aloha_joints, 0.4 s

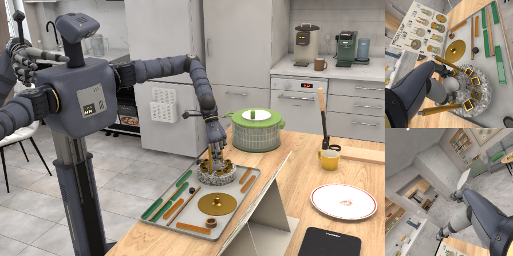R joints 85 64 -28 120 39 -94 124, 517 -381 647, 95 29 -13, 30 -95 5, 96, tips 15 -12 123, 21 106 124, 4 106 125, -13 107 122, -28 104 102. L joints 93 68 -112 109 76 -34 1, 527 278 106, 9 10 -99, -72 70 0, 37, tips 16 -20 124, 24 -71 126, 6 -73 125, -11 -43 56, -22 -41 51. Torso joints 796. Camera 1409 -892 866, -60 70 -40, 77 63 -6
[1.617, 1.179, -1.960, 1.898, 1.318, -0.591, 0.014, 0.39, 0.016, -0.020, 0.124, 0.024, -0.071, 0.126, 0.006, -0.073, 0.125, -0.011, -0.043, 0.056, -0.022, -0.041, 0.051, 1.491, 1.123, -0.483, 2.090, 0.673, -1.645, 2.172, 1.00, 0.015, -0.012, 0.123, 0.021, 0.106, 0.124, 0.004, 0.106, 0.125, -0.013, 0.107, 0.122, -0.028, 0.104, 0.102, 0.796]

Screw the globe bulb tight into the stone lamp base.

[1.584, 1.175, -1.926, 1.955, 1.051, -0.673, 0.409, 0.42, 0.016, -0.017, 0.124, 0.024, -0.074, 0.126, 0.006, -0.075, 0.125, -0.011, -0.044, 0.055, -0.021, -0.041, 0.051, 1.491, 1.123, -0.484, 2.090, 0.673, -1.644, 2.172, 1.00, 0.015, -0.012, 0.123, 0.021, 0.106, 0.124, 0.004, 0.106, 0.125, -0.013, 0.107, 0.122, -0.028, 0.104, 0.102, 0.796]
